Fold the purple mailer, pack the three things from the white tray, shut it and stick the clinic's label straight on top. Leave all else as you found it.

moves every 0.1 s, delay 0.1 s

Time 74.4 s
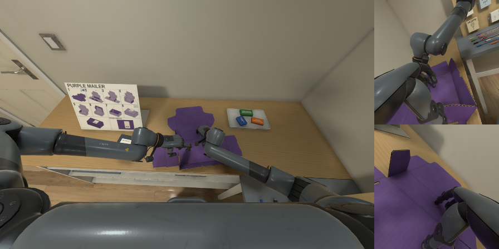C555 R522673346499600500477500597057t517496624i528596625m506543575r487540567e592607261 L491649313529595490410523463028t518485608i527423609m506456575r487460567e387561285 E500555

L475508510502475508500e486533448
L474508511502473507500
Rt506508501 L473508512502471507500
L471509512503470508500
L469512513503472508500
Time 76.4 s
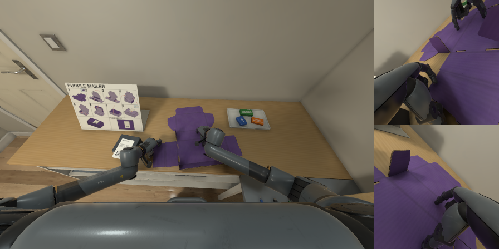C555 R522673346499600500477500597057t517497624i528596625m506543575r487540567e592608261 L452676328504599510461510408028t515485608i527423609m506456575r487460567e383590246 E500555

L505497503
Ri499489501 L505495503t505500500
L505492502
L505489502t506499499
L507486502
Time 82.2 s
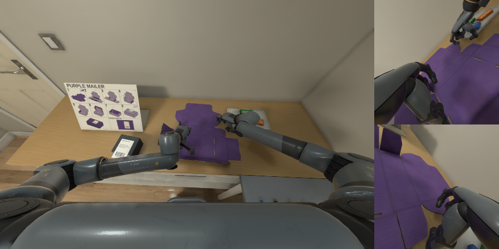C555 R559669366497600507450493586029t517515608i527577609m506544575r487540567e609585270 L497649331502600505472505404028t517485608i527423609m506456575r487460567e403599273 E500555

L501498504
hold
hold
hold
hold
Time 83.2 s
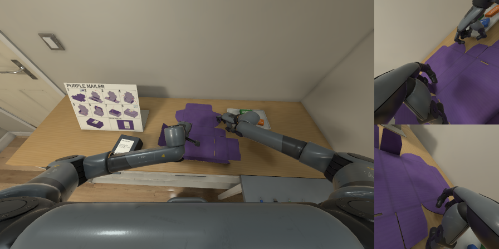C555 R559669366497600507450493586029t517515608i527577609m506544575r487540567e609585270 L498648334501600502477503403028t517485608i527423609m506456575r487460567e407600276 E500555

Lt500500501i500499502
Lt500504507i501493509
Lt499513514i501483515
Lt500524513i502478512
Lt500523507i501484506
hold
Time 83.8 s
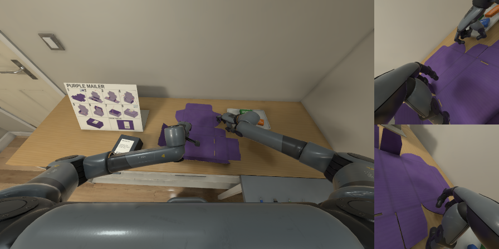C555 R559669366497600507450493586029t517515608i527577609m506544575r487540567e609585270 L498648334501600502477503403057t517503623i528402624m506456575r487460567e407600276 E500555

Lt500506499i500496499
Li500497499
hold
R503500497500502501500 L501507499500501500500t500496501i500503500e500499502
R507501491501505501500 L504521499500503500500
R510502488502507501500 L505534500500505501500
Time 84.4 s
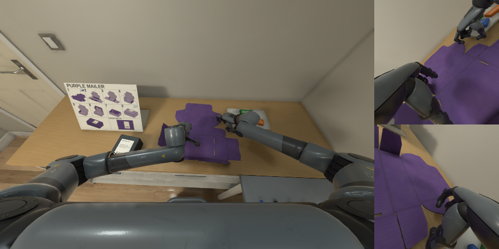C555 R560669366496600507451492587029t517515608i527577609m506544575r487540567e609585269 L499649334501600502476502403068t517512622i529397625m506456575r487460567e407600276 E500555

R510502487502508501500 L507542499500506501500t500496501
R507501491501506501500 L505541500501504500500t500492502i500501500m500500499r500500499
R503501496 L503534500501502499500t500498500i500496498m500500499r500501500e507506496
L500526500t500496501i501497499r500500499
L500518500t500490501i500503500m500500498r500500498
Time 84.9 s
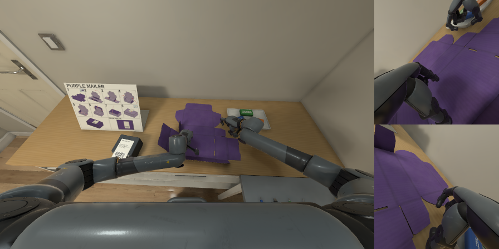C555 R564669361496599509460490591029t517515608i527577609m506544575r487540567e610589260 L501668334500600503469503405055t517503624i528407627m506456575r487460566e411604275 E500555

L500511499t500482502i499512501m500500497r500500497
Lt501480502i499511501m500500497r500500497
Lm500500497r500500497
Lt503483502m500500497r500500497
Lm500500497r500500497
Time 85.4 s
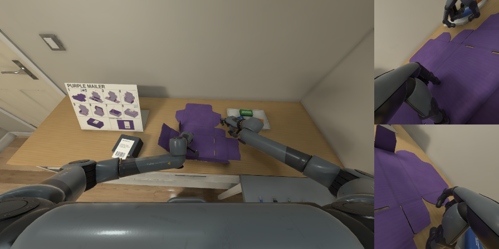C555 R564670361496599509460490591029t517515608i527577609m506544575r487540567e610589261 L502672335501600502469502405048t514501624i527418629m506456571r487460563e412605275 E500555

Lm500500497r500500497
Lm500500497
R500501502 Lm500500497r500499498
Lm500500497r500499498
hold
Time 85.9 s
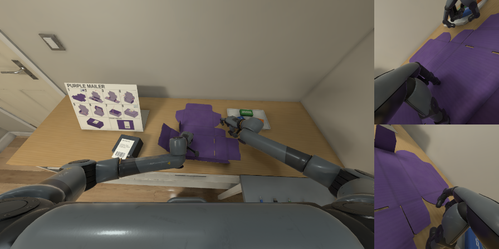C555 R564670361496599509460490591029t517515608i527577609m506544575r487540567e610589261 L502672334501600502468502405046t514500625i527419629m506456566r487459559e412605275 E500555

Lm500499498r500499499
Li500501500
L497509501r500499499
L497511501r500499499
L497514501
hold
Lt503483502
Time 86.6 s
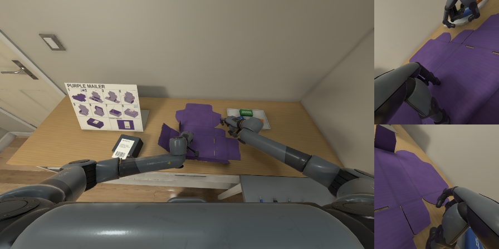C555 R564670362496599510460490591029t517515608i527577609m506544575r487540567e610589262 L502672335501600502468502405047t514501625i526420629m506455563r486457556e413605275 E500555

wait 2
L497515500t503482501i500502500
L497516500t503481501
L497517500
hold
Lt503482502i500501500
L497517501501500501500
hold
R500503503 L497518500
R500509504
R500516504
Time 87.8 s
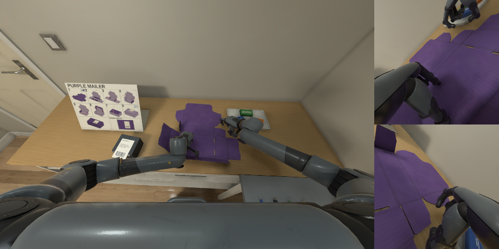C555 R564670362496599510460490591029t517515608i527577609m506544575r487540567e610589262 L502672335501600502468503405048t514502625i526421629m506455563r486457556e413605276 E500555

R500518504
R500516504
R500511504
R500505503
hold
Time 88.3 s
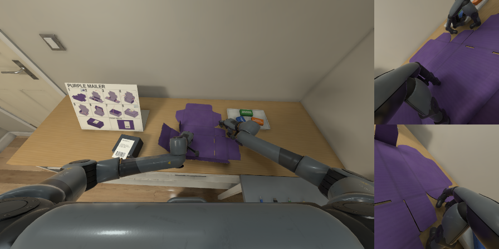C555 R564677362496599509460490591029t517515608i527577609m506544575r487540567e607593263 L502672335501600502468503405048t514502625i526421629m506455563r486457556e413605276 E500555

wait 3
R501503503
R501504504
hold
hold
R499505502
R497506501 L497519500
R495506501
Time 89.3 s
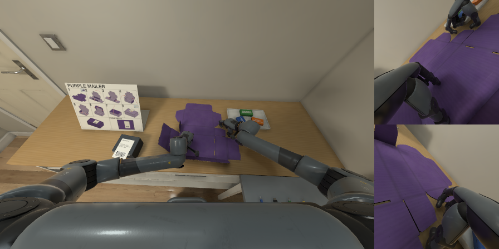C555 R564677363496599509460490591029t517515608i527577609m506544575r487540567e607593263 L502672335501600502468503405047t514502625i526420629m506455563r486457556e413605276 E500555

R494506502
R493506502500500501500
R492505503
R493503503
R495501503t504500500
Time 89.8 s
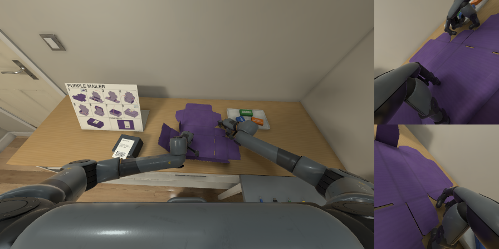C555 R561677363496599509460490591029t514515608i527577609m506544575r487540567e606594264 L502672336501600502469503405047t514502625i526420629m506455563r486457556e413605276 E500555

R496498503
R496495502t506501500
R495492502
R493490502t506501500
R490486503t506501500
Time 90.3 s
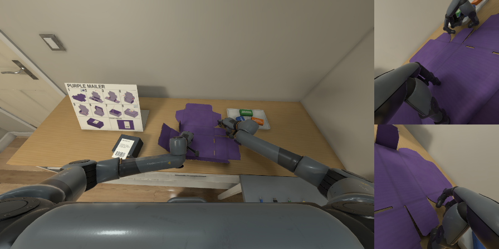C555 R561674363496599510460489591029t515515608i527577609m506544575r487540567e607593263 L502672335501600503469503405048t514502625i526421629m506455563r486457556e413605275 E500555

R486482503t507501500
R480481504
R474482504
R469488505t507501500
R467497505
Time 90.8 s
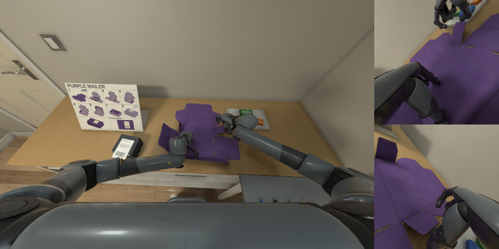C555 R554663364496599510460489591028t517516608i527577609m506544575r487540567e608591264 L502672336501600503469503405047t514502625i526420629m506455563r486457556e412605276 E500555

R468506505
R472508506t501500500
R476514505
R480518505t499500500
R485521504t498500500
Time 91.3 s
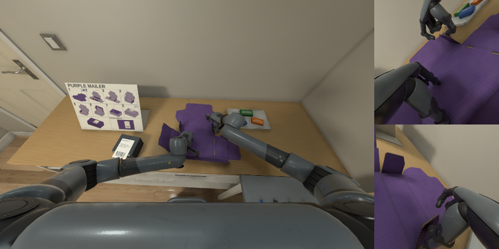C555 R539664365495599510460489591028t522516608i527577609m506544575r487540567e600598267 L503672335501600502468503405047t514501625i526420629m506455563r486457556e413605276 E500555

R490523504t497500500e487509503
R495522504t496499500
R499518504
R500511503t497499500
hold
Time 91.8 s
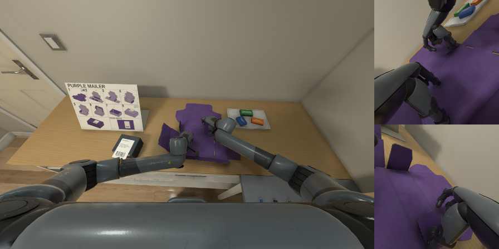C555 R534674365495599510460489591028t518516608i527577609m506544575r487540567e593603268 L503672335501600502468503405047t514501625i526420629m506455563r486457556e413605276 E500555

hold
R501504503
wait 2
R502490499
R503474496t499499501
R504459492
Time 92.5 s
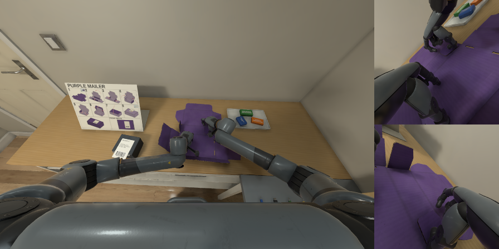C555 R534673365495599510460489591028t517516608i527577609m506544575r487540567e594603268 L503672335501600502468503405047t514502625i526420629m506455563r486457556e413605276 E500555

R505453486t501500500
R508462473499501500500
R511478459499503500500 Lt503481501i500502499
R514493449499504500500e523491456
R516501446499504500500e520490452
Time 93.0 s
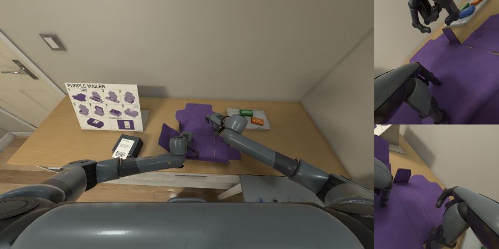C555 R537652351496599510462489592029t517515608i527577609m506544575r487540567e607596257 L503672335501600502468503405047t514502625i526420629m506455563r486457556e413605275 E500555

R516504445499504500500e516489448
R515504445499504500500e512487446 Lt503486501i501498498
R515504445499505500500e508484445 Lt503491501i501494498
R514506448499505500500e505482447
R510511463 Lt503490501i501498499
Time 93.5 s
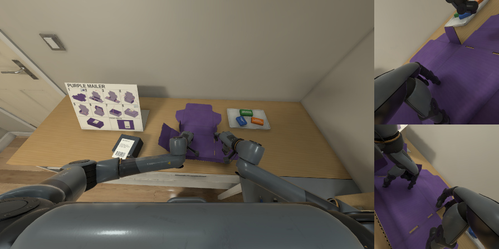C555 R545652320496599511470489595029t517515608i527577609m506544575r487540567e615589229 L503671335502600503468503405048t514501624i527418628m506455563r486457556e413605276 E500555

R506515480499501500500 Lt503493502i501495500
R503512493 Lt503496501i501492500
Lt503498501i501490500m500500501r500500501
Lt502500500i501489499m500500503r500501502
Lt502501500i501487499m500501504r500501504
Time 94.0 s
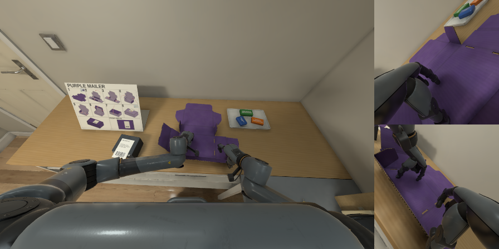C555 R548656308497599510473489596029t517515608i527577609m506544575r487540567e614586217 L503671335501600502468503405048t514501624i527418627m506455563r486457556e413605276 E500555

R501503503 Lt503501500i501493499m500501504r500501504
R500513505500501499500 Lt503500500m500501504r500501504
R500524508 L495519497m500500504r500501503
R501526511504501501500 Lt503498500i500499499
R502524511509500503500 Lm500500501
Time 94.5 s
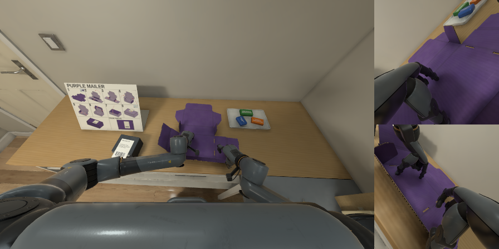C555 R548661310498599510473489596029t517515608i527577609m506544575r487540567e611590217 L503672336501600501468501405056t514504624i528406626m506456570r487459562e413605276 E500555

R502521510512500504500 Lt503499501
R502516509512500504500 Lt503499501i500498500
R503509510508500502500 Lm500500501r500500501
R504503512 Lt503500500
R502498515500500500500 L495519497r500500502
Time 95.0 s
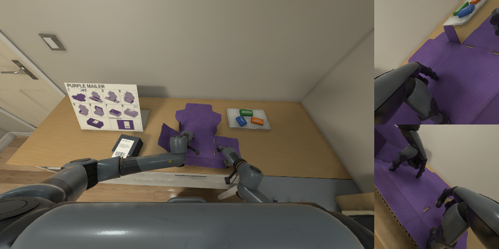C555 R549670315492596527474472592029t517515608i527577609m506544575r487540567e599599208 L503672336501600501468501405056t514504624i528405625m506456571r487459563e413605276 E500555

R500495515498500500500 L495520497m500500501
R498492514498500499500
R495490514498500499500 Li500498500m500500501
R494489514498500499500e512496522 Lm500500501
R492490513498500500500 Lt503500500
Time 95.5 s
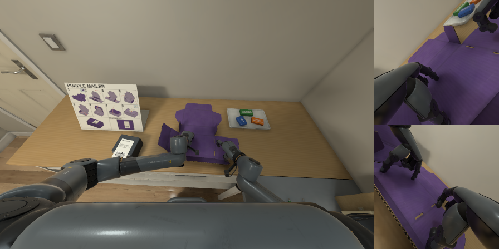C555 R549667322493597525474474593029t517515608i527577609m506544575r487540567e603599216 L503672336501600501468501405057t514504623i528405626m506456572r487459565e413605276 E500555

R491494513498500503500
R489498513499499506500 Lr500500501
R488499511499498507500
R487500509498496508500
R485501506498488509500 Lm500500501
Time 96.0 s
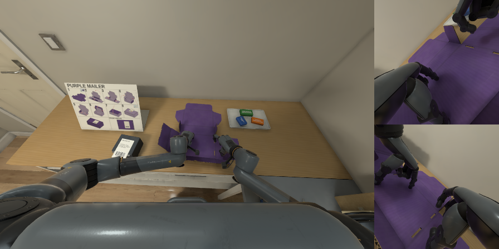C555 R543663327486596523475474593029t517515608i527577609m506544575r487540567e606599225 L503672336501600501468501405057t514504623i528405626m506456573r487459565e413605276 E500555

R483501503498480508500
R483503501499476506500
R484506500499475503500
R485508499499475502500
R487509498499476502500
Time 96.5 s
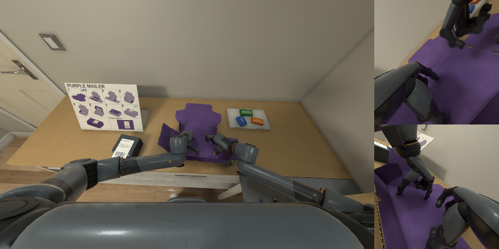C555 R533664328469594513447472580029t517515608i527577609m506544575r487540567e615589243 L503672336501600501468501405057t514504623i528405626m506456574r487459566e413605276 E500555

R488509497499476502500
R488509495499476501500
R489510494499476501500
R489510492498476501500
R490510491498477501500e483492535
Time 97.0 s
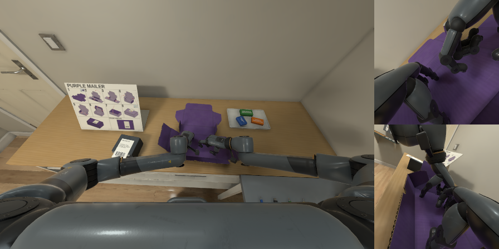C555 R526668324464593497419470550029t517515608i527577609m506544575r487540567e614577270 L503672336501600501468501405057t514504623i528405626m506456574r487459566e413605276 E500555

R491509490499478501500
R494507489498478501500
R495504490498480500500
R496503492499484500500
R497502494499488500500
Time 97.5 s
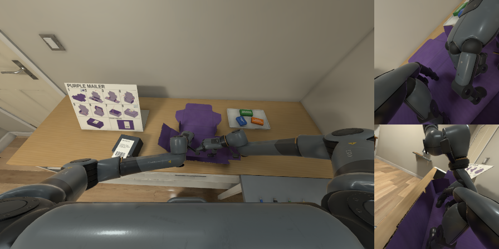C555 R522672318467593482406470515029t517515608i527577609m506544575r487540567e605574285 L503672336501600501468501405057t514504623i528405626m506456574r487459566e413605276 E500555

R499502497499493500500
hold
hold
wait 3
R499500501
hold
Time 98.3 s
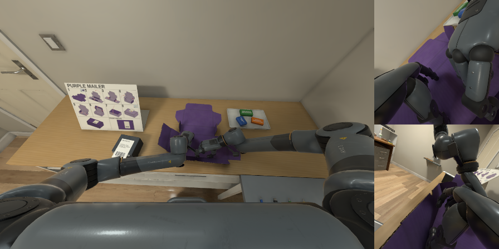C555 R521672315469593478405470504029t517515608i527577609m506544575r487540567e603573288 L503672336501600501468501405057t514504623i528405626m506456574r487459566e413605276 E500555

hold
hold
R508489502
R516477502500501500500
R522468500501506499500
R523467497502514499500
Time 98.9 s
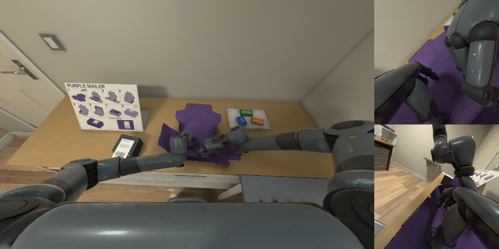C555 R525667315470593478405470505029t517515608i527577609m506544575r487540567e607569286 L503672336501600501468501405057t514504623i528405626m506456574r487459566e413605276 E500555

R516476494505523498500
R507487492506528497500
R503494493505525497500
R502498495504520498500
R501499496504518498500
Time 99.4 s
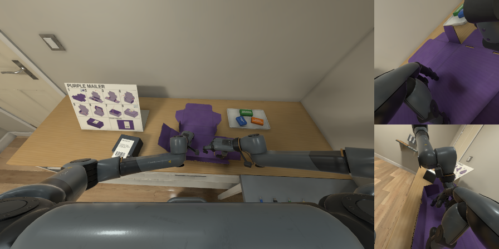C555 R531655312469595498412472538029t517515608i527577609m506544575r487540567e621562264 L503672336501600501468501405057t514504623i528405626m506456574r487459566e413605276 E500555

R501498496504518498500
R501498496504519498500
R502499496505520497500
R502500496505521497500e483537439
R502507494504526498500e467544430
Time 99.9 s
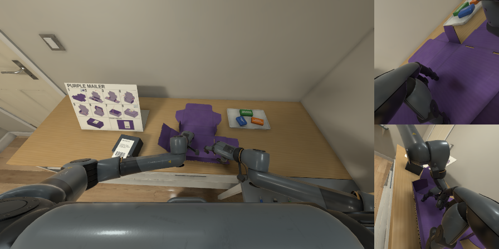C555 R532654309475596515428472564029t517515608i527577609m506544575r487540567e622576235 L503672336501600501468501405057t514504623i528405626m506456574r487459566e413605276 E500555

R503517493503531499500e443552416
R505525492502532500500e425548417
R505529494502529500500e418536433
R504528503501518499500e439525466
R502525513499507499500e470518497
